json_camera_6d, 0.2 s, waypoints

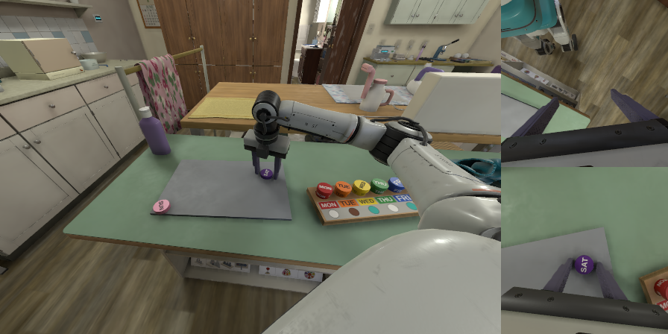R 58 20 602, 8 63 77, 92 25 -30, 59. L -392 115 147, 0 77 64, -85 34 -40, 128. Head -32 40. Camera 1363, 0 -77 -64
{"right": {"position": [0.058, 0.020, 0.602], "rotation": [0.384, -0.731, 0.565, 0.920, 0.253, -0.298], "gripper": 0.059}, "left": {"position": [-0.392, 0.115, 0.147], "rotation": [0.523, 0.548, -0.653, -0.852, 0.337, -0.400], "gripper": 0.128}, "head": [-0.550, 0.698]}

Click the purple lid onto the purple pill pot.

{"right": {"position": [0.058, 0.020, 0.602], "rotation": [0.384, -0.731, 0.565, 0.920, 0.253, -0.297], "gripper": 0.037}, "left": {"position": [-0.392, 0.115, 0.147], "rotation": [0.524, 0.547, -0.653, -0.851, 0.338, -0.401], "gripper": 0.128}, "head": [-0.547, 0.701]}
